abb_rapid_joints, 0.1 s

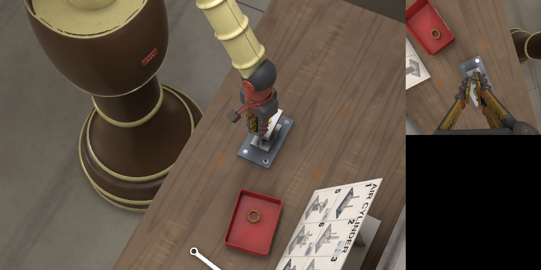R joints -1 25 38 85 0 31 -80, 601 13 142, 0 0 -100, -99 15 0, 12. Torso joints 409. Camera 1104 -602 1767, -34 28 -90, 75 66 -8
MoveAbsJ [-1.2,25.3,38.3,85.2,-0.2,30.8,-80.1], vmax, fine, tool0;
g_MoveTo 12.4;
Set_torso [408.8];

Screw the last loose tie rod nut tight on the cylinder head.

MoveAbsJ [-1.3,25.2,38.3,85.4,-0.3,30.8,-75.9], vmax, fine, tool0;
g_MoveTo 27.4;
